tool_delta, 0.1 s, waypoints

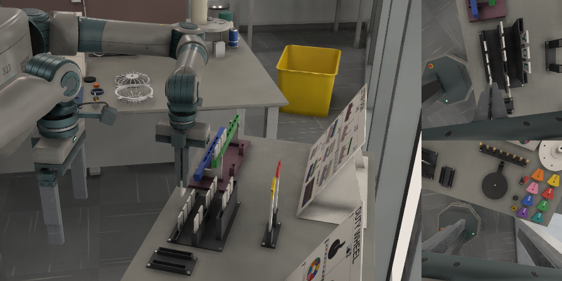R -245 588 840, 0 100 0, -9 0 -100, 128. L -58 771 1249, 0 100 0, 97 0 -25, 4. Base. Camera 921, 1 46 89, 100 -2 0

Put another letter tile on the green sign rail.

R500500500500500500500 L594508475500500500496 B500500500
